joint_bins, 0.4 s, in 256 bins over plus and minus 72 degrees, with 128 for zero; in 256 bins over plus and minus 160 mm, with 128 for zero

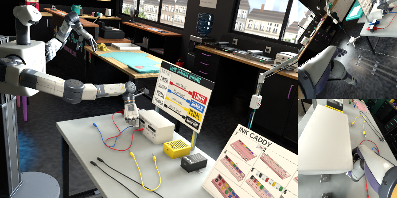R joints 79 6 -85 51 45 -95 127, 720 -107 20, 20 12 -97, 22 -97 -7, 0, tips 9 37 105, 19 55 108, 7 45 63, -10 43 56, -22 41 51. L joints 97 98 -40 135 107 -101 41, 297 358 323, 0 0 -100, -100 0 0, 96, tips 15 12 123, 21 -106 124, 4 -106 125, -13 -107 122, -28 -104 102. Torso joints 681. Base. Camera 806 -1512 726, -2 94 -35, 99 6 11

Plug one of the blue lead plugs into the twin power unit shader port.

128 125 128 122 128 129 127 0 128 128 128 128 128 128 128 128 128 128 128 128 128 128 128 129 128 129 129 129 127 129 255 128 128 128 128 128 128 128 128 128 128 128 128 128 128 128 128 128 128 128
